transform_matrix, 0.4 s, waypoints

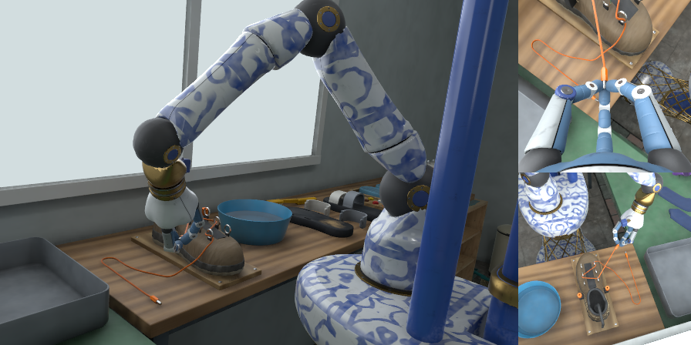R 371 282 121, 35 -45 -82, -94 -21 -28, 3, tips 0 -11 146, 9 5 145, -7 4 144. Base. Camera -271 763 431, 67 -72 -20, -71 -69 9
matrix: 0.048 -0.936 0.348 0.371 -0.868 -0.211 -0.449 0.282 0.493 -0.281 -0.823 0.121; gripper: 0.003; thumb: 0.000 -0.011 0.146; index: 0.009 0.005 0.145; middle: -0.007 0.004 0.144
base: 0.000 0.000 0.000

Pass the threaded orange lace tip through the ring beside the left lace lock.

matrix: 0.179 -0.904 0.389 0.345 -0.861 -0.335 -0.383 0.292 0.477 -0.266 -0.838 0.106; gripper: 0.000; thumb: 0.000 -0.009 0.145; index: 0.006 0.003 0.144
